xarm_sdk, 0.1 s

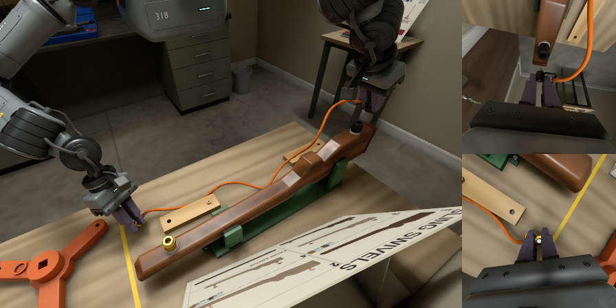R 447 -344 50, 38 13 -91, 64 -75 16, 15. L 569 266 243, 0 50 -87, -100 0 0, 15. Camera 813 -254 528, -65 33 -68, 50 87 -5
right.set_servo_cartesian([446.7, -343.7, 50.4, 169.9, -21.9, 44.4])
right.set_gripper_position(139)
left.set_servo_cartesian([569.4, 266.4, 243.5, -179.9, 29.9, -89.7])
left.set_gripper_position(139)

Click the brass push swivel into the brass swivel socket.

right.set_servo_cartesian([445.5, -342.7, 50.4, 170.4, -22.2, 40.7])
right.set_gripper_position(4)
left.set_servo_cartesian([569.5, 266.3, 243.9, -179.9, 29.9, -89.7])
left.set_gripper_position(0)
